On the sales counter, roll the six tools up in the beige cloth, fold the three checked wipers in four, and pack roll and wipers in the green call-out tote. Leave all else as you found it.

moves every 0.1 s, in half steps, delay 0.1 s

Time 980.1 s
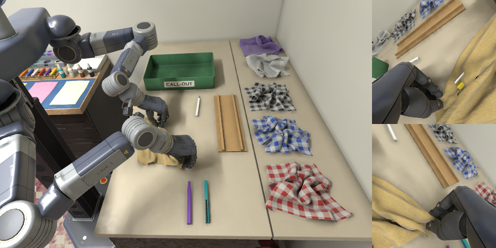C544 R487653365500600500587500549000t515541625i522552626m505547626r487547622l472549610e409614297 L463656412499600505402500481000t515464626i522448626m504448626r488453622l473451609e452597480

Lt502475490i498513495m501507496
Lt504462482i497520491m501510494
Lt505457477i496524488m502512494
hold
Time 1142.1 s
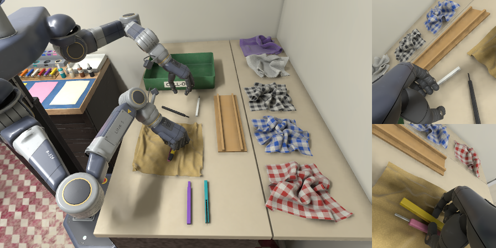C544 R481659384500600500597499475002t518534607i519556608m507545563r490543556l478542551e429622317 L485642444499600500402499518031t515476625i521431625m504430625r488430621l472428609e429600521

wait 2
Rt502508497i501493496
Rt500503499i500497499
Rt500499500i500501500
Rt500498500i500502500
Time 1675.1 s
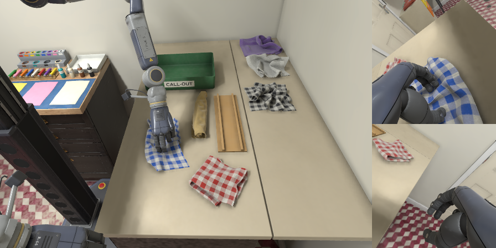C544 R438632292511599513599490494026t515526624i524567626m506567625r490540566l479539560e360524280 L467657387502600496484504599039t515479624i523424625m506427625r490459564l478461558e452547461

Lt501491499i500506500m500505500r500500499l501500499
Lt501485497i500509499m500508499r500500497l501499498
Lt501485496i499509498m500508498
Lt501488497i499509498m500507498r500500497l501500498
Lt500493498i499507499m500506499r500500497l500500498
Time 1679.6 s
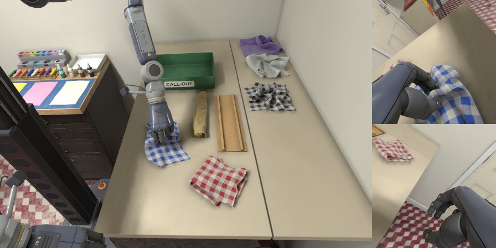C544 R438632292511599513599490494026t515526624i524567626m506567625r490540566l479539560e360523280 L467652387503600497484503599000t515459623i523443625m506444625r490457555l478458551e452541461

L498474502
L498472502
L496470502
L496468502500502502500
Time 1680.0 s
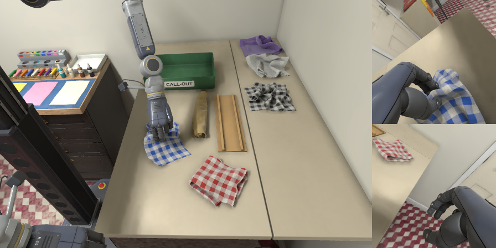C544 R438632292511599513599490494026t515526624i524567626m506567625r490540566l479539560e360524280 L467647387503600498484503599000t515459623i523443625m505445625r490457555l478458551e452535460

L496468502502502502500
L498470502
L498470502
L496468502
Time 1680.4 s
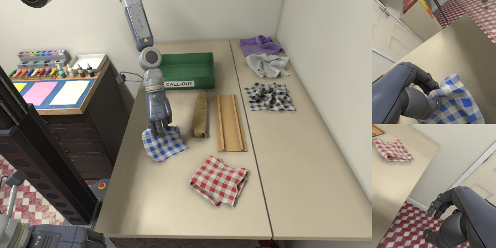C544 R438632292511599513599490494026t515526624i524567626m506567625r490540566l479539560e360524280 L467640387502600499485502599000t515459623i523443625m505445625r490457555l478458551e451527458

L496468502502502502500e494474498
L496470502e494476498
L498470504e492474498
L498468502500502500500
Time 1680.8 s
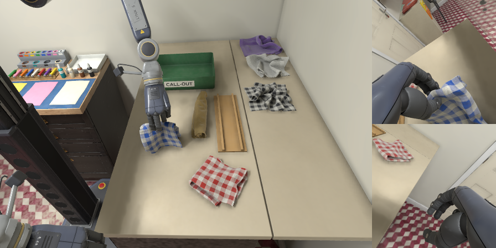C544 R438632292511599513599490494026t515526624i524567626m506567625r490540566l479539560e360524280 L466633387501600500486500599000t515459623i523443625m505445625r490457555l478458551e449520458

L498468500
L496470500
L496474496502502500500e492480492
L494478490
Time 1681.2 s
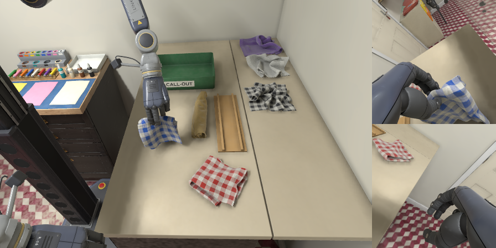C544 R438632292511599513599490494026t515526624i524567626m506567625r490540566l479539560e360524280 L466627387501600500487500599000t515459623i523443625m505445625r490457555l478458551e447515458

L495482482500504500500
L493484478500504500500
L493488474500504500500
L493490472500506500500e499500478
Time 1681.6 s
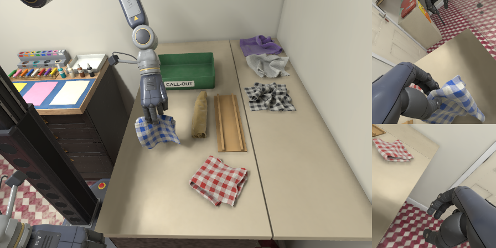C544 R438632292511599513599490494026t515526624i524567626m506567625r490540566l479539560e360524280 L465623383501600501490499599000t515459623i523443625m505445625r490457555l478458551e446512454

L493490470500506500500e501504480
L491492470500504500500
L491492468498504500500
L493494470498506500500
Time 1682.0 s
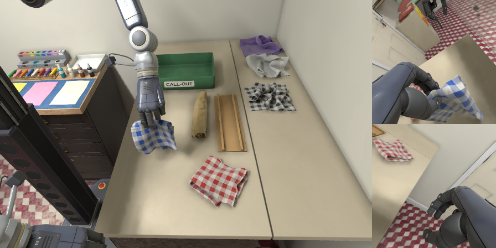C544 R439632292511599513599490494026t515526624i524567626m506567625r490540566l479539560e360524280 L464621375500600501494499600000t515459623i523443625m505445625r490457555l478458551e446512448

L493496468
L491496468500504500500e499508474
L491498470e499510476
L493500470500502500500e499512474
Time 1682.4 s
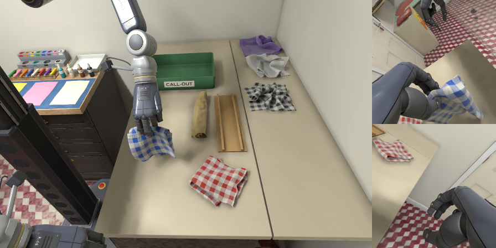C544 R438632292511599513599490494026t515526624i524567626m506567625r490540566l479539560e360524280 L463620368500600500497500600000t515459623i523443625m505445625r490457555l478458551e445512443

L493500468500504498500e499512474
L493498468
L493500468500502500500
L493500468500502500500
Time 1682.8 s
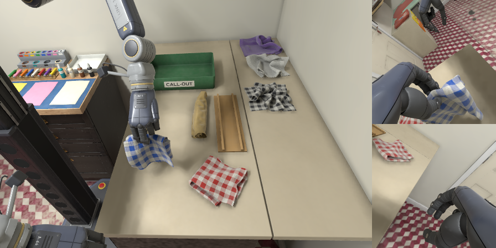C544 R439632292511599513599490494026t515526624i524567626m506567625r490540566l479539560e360524280 L462620359501600501499499600000t515459623i523443625m505445625r490457555l478458551e444515436

L493500468498504500500
L493500470e501520484
L493500470500502500500e503524484
L493500470500504500500e501522482
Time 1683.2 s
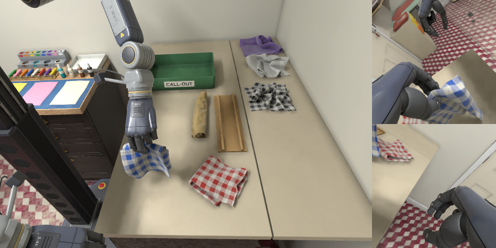C544 R438632292511599513599490494026t515526624i524567626m506567625r490540566l479539560e360524280 L461621352500600500501500600000t515459623i523443625m505445625r490457555l478458551e444517432

L493500470e501522482
L491500470e501522484
L495498476500502498500e501520486
L495500482e498516488
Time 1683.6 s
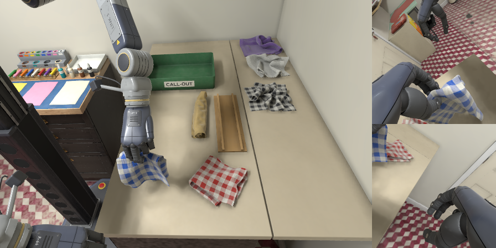C544 R439632292511599513599490494026t515526624i524567626m506567625r490540566l479539560e360524280 L460621345500600501503499600000t515459623i523443625m505445625r490457555l478458551e444522429

L496500488498502500500
L496498494
L498498500500500500500
hold
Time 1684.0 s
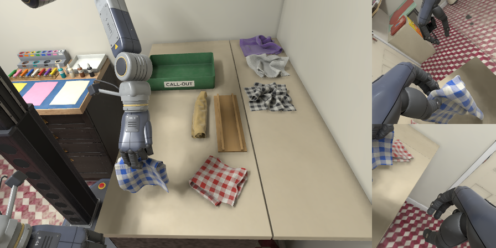C544 R438632292511599513599490494026t515526624i524567626m506567625r490540566l479539560e360524280 L460621341501600500505500600000t515459623i523443625m505445625r490457555l478458551e444524427

hold
hold
hold
hold
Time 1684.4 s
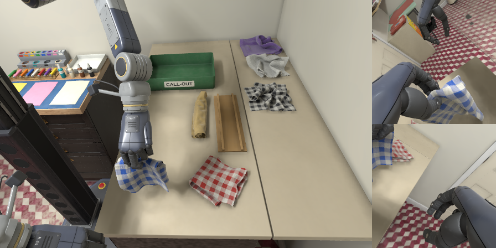C544 R438632292511599513599490494026t515526624i524567626m506567625r490540566l479539560e360524280 L460621341501600500505499600000t515459623i523443625m505445625r490457555l478458551e444524427

hold
hold
hold
hold
